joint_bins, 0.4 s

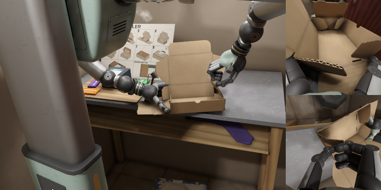R joints 73 70 -95 107 -55 8 24, 455 -278 128, 3 44 -90, -20 88 42, 0, tips 0 3 143, 23 11 109, 0 11 109, -23 11 108. L joints 44 30 -108 85 17 14 137, 431 -98 32, 23 -93 -27, -97 -24 0, 126, tips 0 99 128, 23 -98 132, 0 -97 132, -23 -97 132. Torso joints 839. Base. Camera -510 -555 594, 75 49 -45, 51 -86 -9

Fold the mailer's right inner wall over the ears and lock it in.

127 123 128 127 127 127 125 1 128 127 129 128 128 128 128 129 127 128 128 128 128 128 128 128 128 128 128 255 128 129 127 128 128 128 128 128 128 128 128 128 128 128 128 128
